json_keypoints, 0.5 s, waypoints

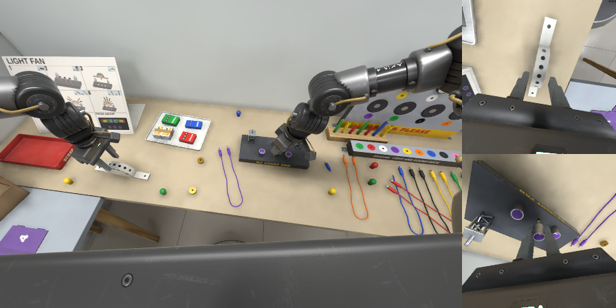R 492 -189 82, 20 17 -97, -64 77 0, 21. L 461 403 86, 0 0 -100, -97 24 0, 40. Base. Camera 120 -3 643, 54 -2 -84, -4 -100 0
{"right": {"points": [468.0, -209.2, 197.7, 505.4, -205.2, 81.9, 479.1, -173.5, 81.8]}, "left": {"points": [461.6, 402.7, 206.1, 432.2, 409.9, 86.1, 490.7, 395.6, 86.0]}, "base": [0.0, 0.0, 0.000]}

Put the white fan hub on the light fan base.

{"right": {"points": [467.0, -207.6, 176.8, 497.8, -195.6, 61.0, 484.7, -179.8, 61.0]}, "left": {"points": [461.2, 402.6, 167.5, 431.7, 410.0, 47.6, 490.2, 395.7, 47.5]}}
